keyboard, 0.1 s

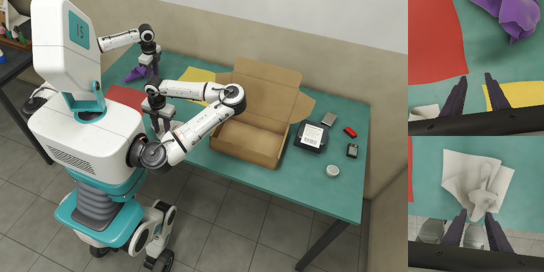R -176 948 796, 0 100 0, 92 0 -39, 40. L -246 930 1124, 0 100 0, 39 0 92, 39. Base. Camera 1018, 0 77 63, 100 -1 0

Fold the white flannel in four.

R> r1 e4
